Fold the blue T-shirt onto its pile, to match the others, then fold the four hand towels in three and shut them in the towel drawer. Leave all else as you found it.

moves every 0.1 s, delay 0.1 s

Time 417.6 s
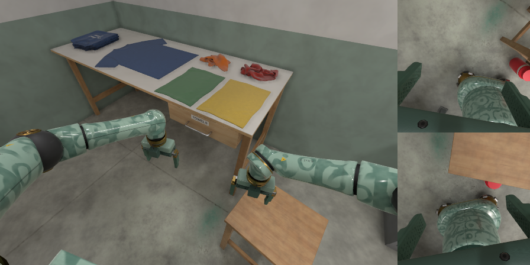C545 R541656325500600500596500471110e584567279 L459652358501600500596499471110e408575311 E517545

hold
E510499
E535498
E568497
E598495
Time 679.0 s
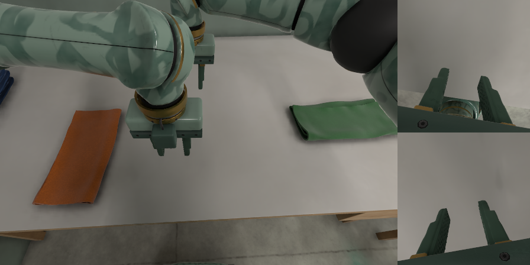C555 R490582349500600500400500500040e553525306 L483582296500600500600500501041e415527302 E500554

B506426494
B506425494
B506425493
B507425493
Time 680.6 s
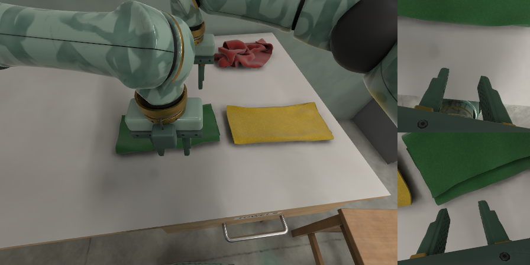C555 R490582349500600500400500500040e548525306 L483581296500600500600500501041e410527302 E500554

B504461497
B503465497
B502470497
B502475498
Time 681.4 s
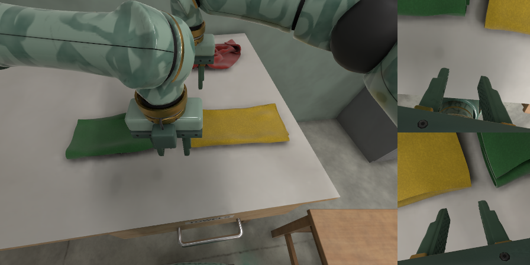C555 R490582349500600500400500500040e548525306 L483581296500600500600500501041e410527302 E500554

hold
hold
hold
hold
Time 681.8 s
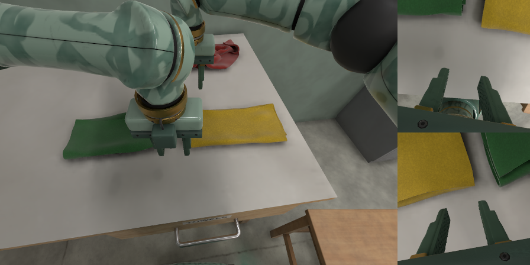C555 R490582349500600500400500500040e548525306 L483581296500600500600500501041e411527302 E500554

hold
R507497500500501500500 L495497508501499500509
R516495500500502500500 L490494518503498500500
R525492500500503500500 L484489529505498501500
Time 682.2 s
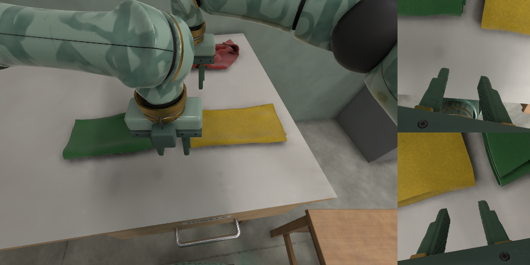C555 R492581349500600500400500501040e552525306 L482581299500600501600500502050e408526301 E500554

R531490500500504500500 L479486537506497501500
R534489501500504500500 L476485540507496501500e482498492
R535489502500504500500 L475485541507496501500
R535490501500504500500 L476486541507496501500
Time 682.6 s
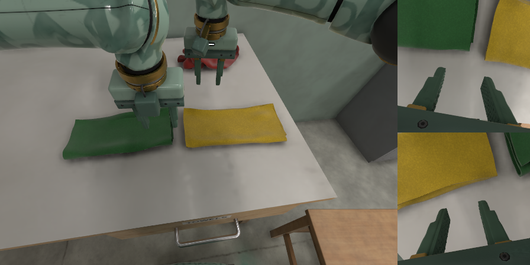C555 R506577350500600500400499506040e565522305 L473575315499600510600500506050e401525298 E500554

R534490500499505499500 L477486541508496501500
R533490500499505499500 L478488540508497501500
R531491500500504500500 L479491539507497501500
R529492499500505500500 L481495539508497501500e497511500
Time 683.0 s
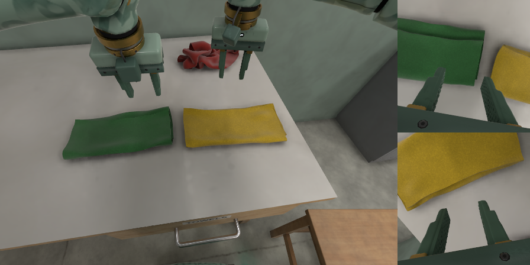C555 R520573350500600500401500513040e576519302 L463570333497598520599500512050e397525295 E500554

R528493498500506500500 L485498540509498501500
R526493497500507499500 L491502542510499501500
R525494496499508499500 L498504544510500501500
R524495496499508500500 L504507545510500502500
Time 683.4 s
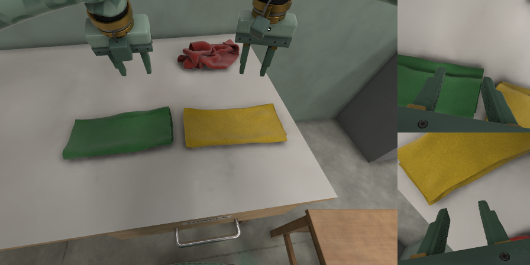C555 R531570349500600501402500521040e583518300 L457569348496595530599500514050e397529296 E500554

R524495496500508500500 L509509547511500502500
R523495496500508500500 L514510548511500501500
R523495495500508500500 L516510549511500501500
R523496495500507499500 L516510549511500502500
